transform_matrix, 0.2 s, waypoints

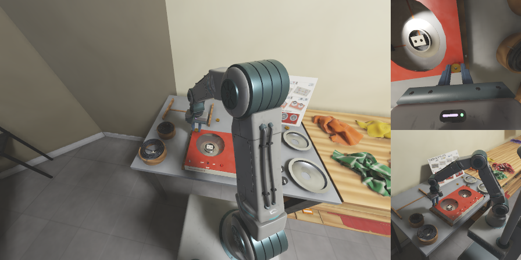R 494 242 80, 0 0 -100, 8 100 0, 23. Base. Camera 1 164 634, 65 11 -75, 17 -99 0
matrix: -0.997 0.078 -0.002 0.494 0.078 0.997 -0.001 0.242 0.002 -0.002 -1.000 0.080; gripper: 0.023
base: 0.000 0.000 0.000

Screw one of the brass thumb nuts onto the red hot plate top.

matrix: -0.853 0.522 -0.002 0.493 0.522 0.853 0.000 0.241 0.002 -0.001 -1.000 0.078; gripper: 0.001
